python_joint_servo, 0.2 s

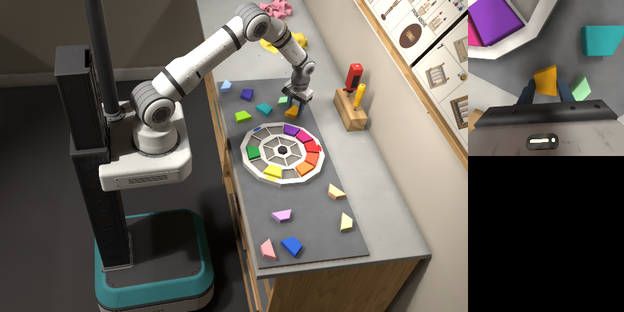R joints -21 57 83 -1 40 164, 639 221 38, -1 -1 -100, -61 79 0, 44. Torso joints 524. Base. Camera 26 -1119 1311, 18 65 -74, 98 -20 6
arm.servo_j([-0.367, 0.992, 1.455, -0.009, 0.704, 2.857])
arm.gripper.move(0.044)
torso.move(0.524)
base.move(0.000, 0.000, 0.000)

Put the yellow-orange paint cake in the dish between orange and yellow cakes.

arm.servo_j([-0.367, 0.985, 1.456, -0.009, 0.710, 2.857])
arm.gripper.move(0.035)
